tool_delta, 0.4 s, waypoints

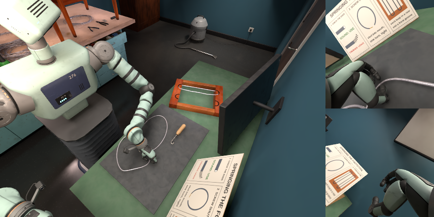R -273 572 28, 67 70 -25, 65 -72 -24, 18, tips 14 18 91, 14 61 92, 5 37 62. L -63 825 331, -6 99 -16, -93 0 36, 8, tips 15 -25 91, 15 -54 92, 5 -37 63. Base. Camera 834, 1 76 66, 100 -1 0

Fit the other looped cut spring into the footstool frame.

R500500500500500500501t500500500i500500500m500500499 L500500500500500500493t500496500i501505500m500500499 B500500500
